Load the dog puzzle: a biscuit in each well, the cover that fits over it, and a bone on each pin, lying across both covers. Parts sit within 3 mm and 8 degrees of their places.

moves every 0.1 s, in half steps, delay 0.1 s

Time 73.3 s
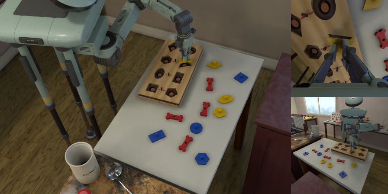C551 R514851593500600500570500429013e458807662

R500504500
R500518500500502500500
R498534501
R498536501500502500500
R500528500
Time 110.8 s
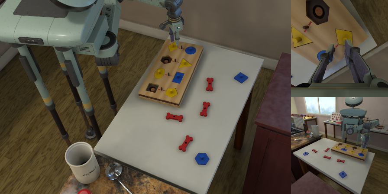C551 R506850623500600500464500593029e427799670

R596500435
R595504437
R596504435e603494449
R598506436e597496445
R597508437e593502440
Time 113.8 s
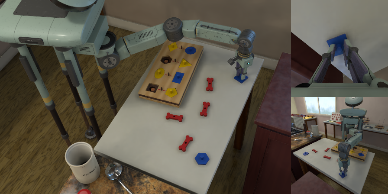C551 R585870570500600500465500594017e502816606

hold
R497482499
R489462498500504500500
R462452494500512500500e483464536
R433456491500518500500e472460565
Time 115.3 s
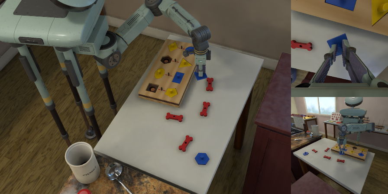C551 R529851563501600500518500598013e482800638

R385488485501532502500e473494526
R385488485499532503500e478494521
R387490485499532504500e483498517
R388492484499532504500e488498513
R388498484501532502500e492498507
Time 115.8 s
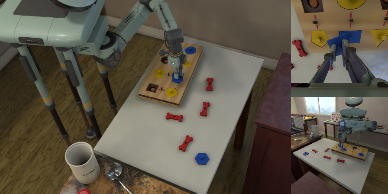C551 R500848559501600500545500589013e475798645

R389500486501532502500e497500503
R400504486499528503500e502502499
R413508488499526503500e505502496
R435514489499520503500
R455518492501512502500
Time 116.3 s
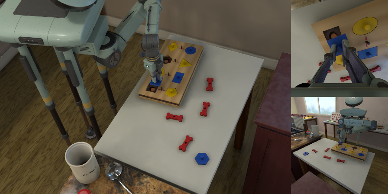C551 R474849556501600500567499575013e474797646

R475512496501506502500
hold
hold
R502500499
R502504499
R501518497498502501500
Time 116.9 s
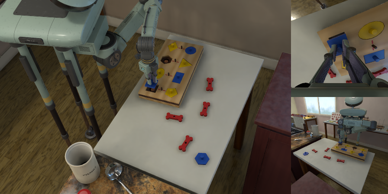C551 R470851555500600500569500572013e475798645

R501532496
R501534497500502500500
R500526500
R500520500
R500516500
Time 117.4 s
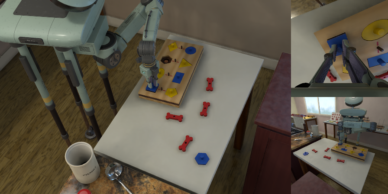C551 R470858555500600500570500571013e477801645

R500510500
R500504500500500500514
R500502500
hold
hold
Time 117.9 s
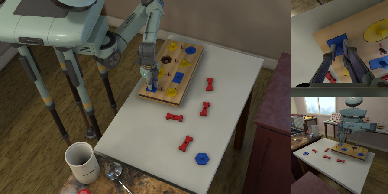C551 R470860555500600500570500571020e478802645

hold
hold
R500480500
R503460497e492480496
R514454474500502500500e515482471
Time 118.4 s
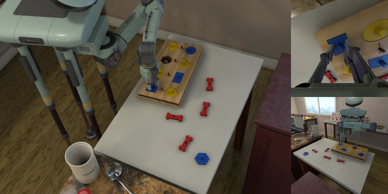C551 R470857554500600500570500571028e477801645

R530462445500502500508e551502440
R542476420500504500500e566502416
R550490406500504500500
R551496402499504498500
R552500401499506498500e551510402
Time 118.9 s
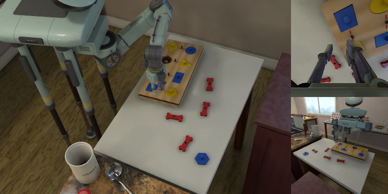C551 R479850537499600500572500569036e488799629

R554504401499506498500e552528399
R552508401499504498500
R552508401499504498500
R552508401497506499500
R554512401497506499500
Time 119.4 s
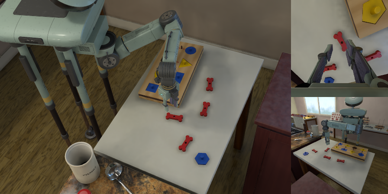C551 R493851511499600501575500566036e499802603

R554514401e508510408
R552514401499504498500e502508404
R552514401499506496500e497512408
R553516403e493516407
R554518401497504499500e487520401
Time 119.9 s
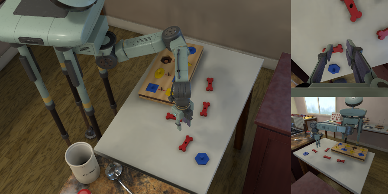C551 R506855486499600501578500562036e501805577

R552520401497506499500e477512398
R552520406e470512396
R548518413499504496500e464518398
R542520426e461522408
R533522442499504496500
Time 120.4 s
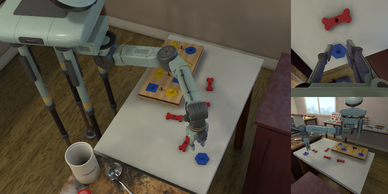C551 R519860461499600501581500559036e494810549

R522520460
R514514478
R508506493497500499500
hold
hold
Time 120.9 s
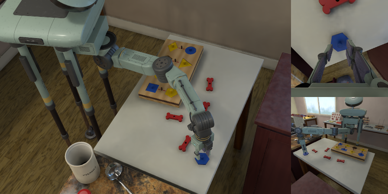C551 R523863454500600500582500558036e488814537

R500516500
R502532499
R503534501
R501520502500500500473
R500510500
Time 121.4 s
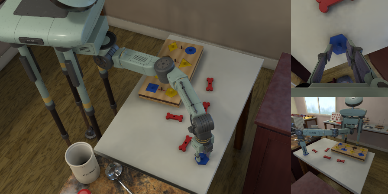C551 R523869454500600500582500558036e489816538

R500506500
hold
hold
hold
R498482507
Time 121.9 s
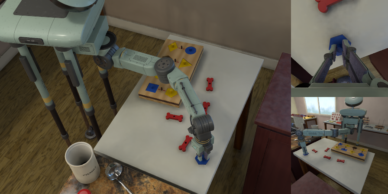C551 R523870455500600500582500558014e490817538

R495466517500502500500
R492460543500506500500e524466555
R484466569500512500500
R482472593500514500500
R477472605501516502500
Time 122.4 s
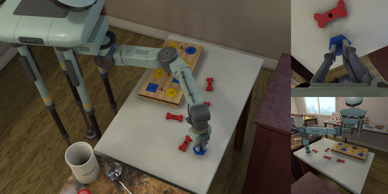C551 R521862465501600499585499553013e495812549

R475474610501518504500e528478617
R474476609501518504500e517478610
R474480609503516501500e509480611
R476482608503516501500e503486605
R477480610503518501500e497490607
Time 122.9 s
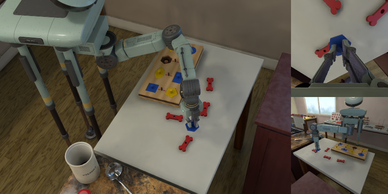C551 R514856493501600499592499540013e501806580

R475482610501518502500e491494607
R475482610501516502500e484496607
R475484610503516501500e479500603
R475484610503518501500e472502603
R476486608501518502500e467506600
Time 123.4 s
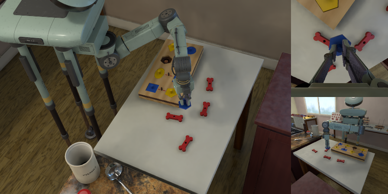C551 R508851522501600499597499526013e498804609

R475486610501518502500e461510600
R476488612503518501500e456516598
R476488612503518501500e447514597
R476488612501518502500e429496599
R475490610501516502500e421496595
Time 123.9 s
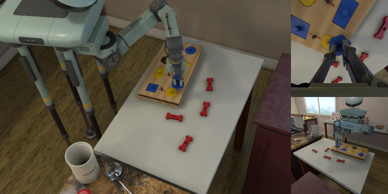C551 R502848551501600499600499510013e487807635

R476492612503516501500e411494590
R476494612503518501500e404498584
R477494610501518502500e395496577
R476498608501518502500e389496570
R476502608501516502500e381492560
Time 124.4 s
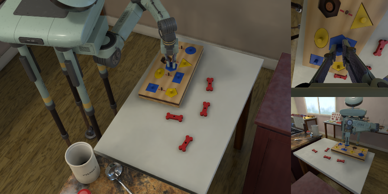C551 R495846580501600499600499494013e463806659

R477508599503514501500e396508549
R481512585503512501500e409508536
R487520560500510500500e429502521
R492524537500506500500e453502512
R496518518
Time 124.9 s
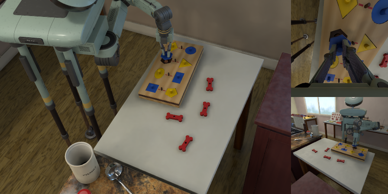C551 R490850601500600499599500483013e437807671

hold
hold
hold
R500516500500502500500
R497534499500504500500
R497536499
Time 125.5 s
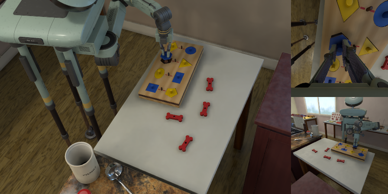C551 R490852603500600500598500482013e434809672

R500528500
R500522500
R500518500
R500510500e499498498
R500504500500500500514
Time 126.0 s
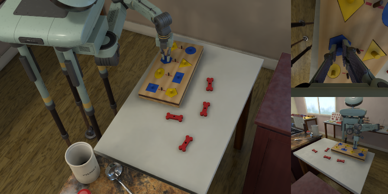C551 R490860603500600500598500481013e435813673

hold
hold
hold
hold
hold
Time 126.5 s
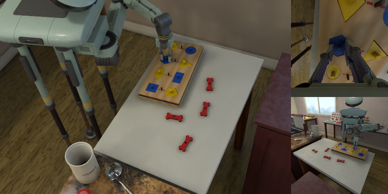C551 R490860603500600500598500481028e434813673

R500482500
R502462499
R514452491
R530454477500500500513e539462478
R552472461e565464469
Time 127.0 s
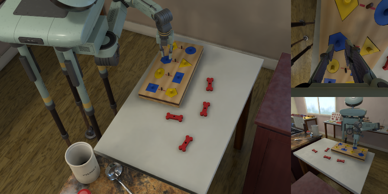C551 R492853601500600499598500481028e436810672

R571492448e585470460
R581506440500498500500e594480454
R582512438e591486451
R580514438e586492449
R579516441499498498500e579496447
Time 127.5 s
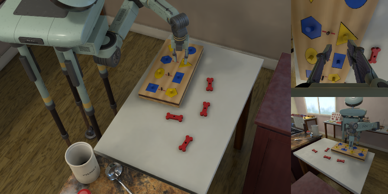C551 R510852587499600500598501482041e457803661

R581520440e578502443
R580522443499498498500e573506441
R579524441499498498500e570510440
R578524443e564512440
R571526448501498497500e556514442
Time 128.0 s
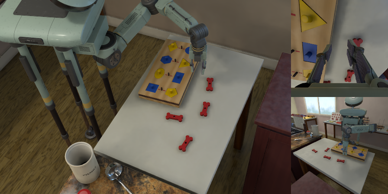C551 R531857571499600500599501483041e477803646

R559526456e544516451
R544526468e532516464
R531524479e521514476
R516516490
R505506496
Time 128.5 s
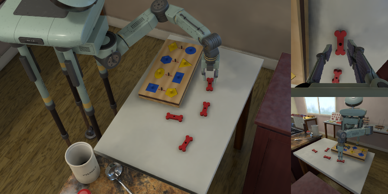C551 R544863562499600501599501484041e488807634

hold
hold
R500522500
R499540498
R499540498
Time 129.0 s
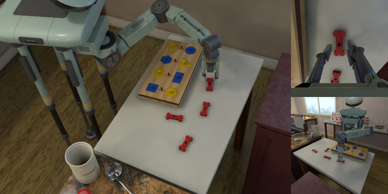C551 R544866562500600500599500484041e489808633

R499524498498500501472
R500512500
R501506502
hold
hold
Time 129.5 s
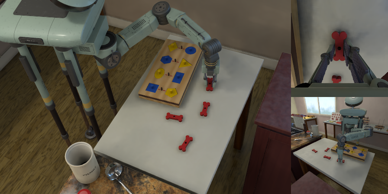C551 R544871562500600500599500484021e490812634

R500500500
hold
R500496500
R500480500500500500490e497482497
R499462503502498499500
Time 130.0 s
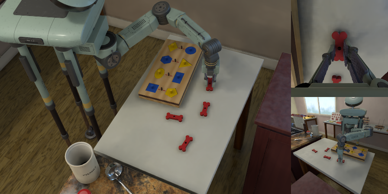C551 R544871562500600500599500484020e490812634

R491452516502488499500
R481450532500478500500
R474458547500470500500
R470466555500466500500e456472543
R470474559500464500500e452474544
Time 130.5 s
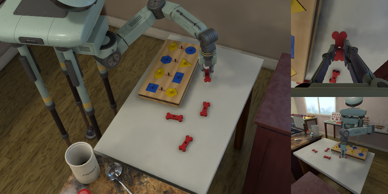C551 R540859569501600500600499501020e484805638

R469478557499464503500e451478542
R469482557499464503500
R469486557501462502500e458502542
R469486557500462500500e460518544
R469488557501462502500
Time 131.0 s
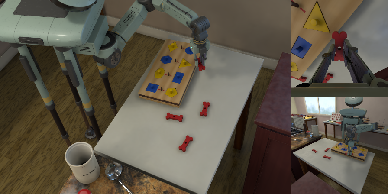C551 R532854584500600500594500534020e472801650

R470490559501464502500
R469490557503464501500
R469492557500464500500
R469492557500464500500
R469494557500464500500e443486524
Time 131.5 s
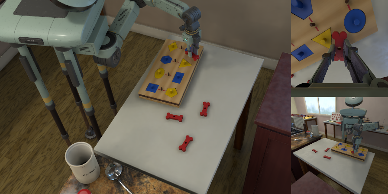C551 R524851600501600500577500564020e459801660

R469496557501462502500
R469498557501462502500
R469498557500464500500
R472500552500468500500
R475504545500472500500e453494512
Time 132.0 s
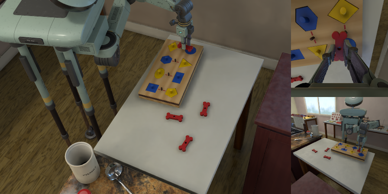C551 R515851615501600500552500585020e443800666

R482508534501478502500
R487510524501484502500
R494508513
R498504505
hold
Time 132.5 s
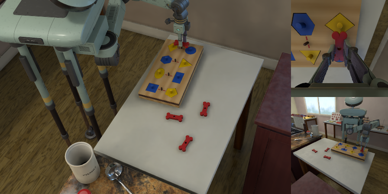C551 R512852622500600500539500592020e435799669

hold
R500506500500498500500
R501514502
R501522502
R500526500
R500526500
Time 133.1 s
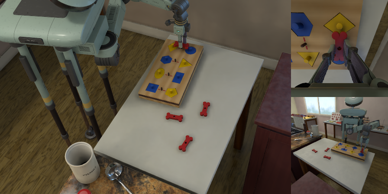C551 R512856622500600500538500593020e435801669

R500520500
R500512500
R500506500500500500512
hold
hold
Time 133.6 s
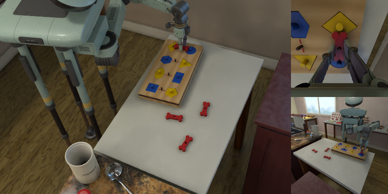C551 R512860622500600500538500593022e436803670

hold
hold
hold
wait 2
R501480497500502500500e498484494
R501462491500504500500
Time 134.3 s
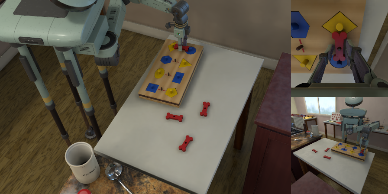C551 R512859622500600500538500592032e436803670

R507456470500512500500
R513464447500524500508
R517474426500532500500e553486477
R518484418500536500500e557488476
R519492415500538500500e564492471
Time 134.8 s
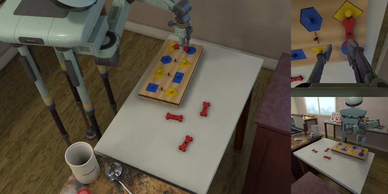C551 R514850610500600500554500584040e442798666

R519498415500538500500
R519502415500536500500
R518504413499536498500
R518506413497538499500e566502458
R519508415498538501500e565502454
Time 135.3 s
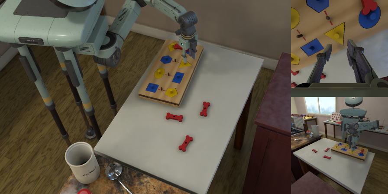C551 R519850587500600501580500561040e461798657

R519508415500538500500e565504450
R519510415499536498500e564508446
R519512415499536498500e559510445
R519512415500538500500e560512441
R519514415500538500500e557512438
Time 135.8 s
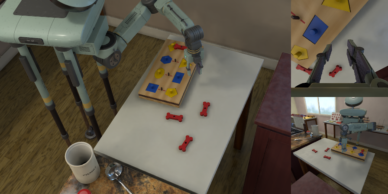C551 R524853564500600501595500530040e478799643

R519514415497536499500e552514437
R519516415497536499500e549516434
R519516415499538498500e546516431
R518520413500538500500e543518428
R519522415499536498500e538518427
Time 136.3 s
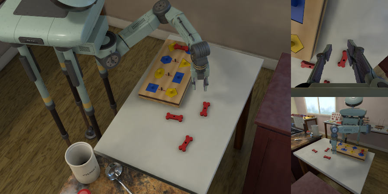C551 R529857542500600501600500496040e491803626

R518522424499534498500e532518434
R515520433499530498500e525516443
R510520450498522501500
R508520463498516501500
R507512483
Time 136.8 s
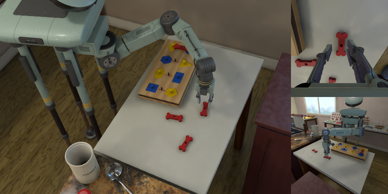C551 R533862524499600500595501470040e500808608

R502504495499502498500
hold
hold
R500520500
R499538498
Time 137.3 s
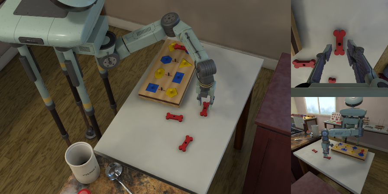C551 R534864523500600500595500468040e500809607

R499540498
R500526500500500500472
R498514501
Re499496503
R500502500
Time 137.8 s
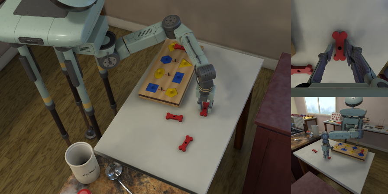C551 R533871523500600500595500468030e501813607

hold
hold
R499482503
R496462508500496500500
R490452525500486500500
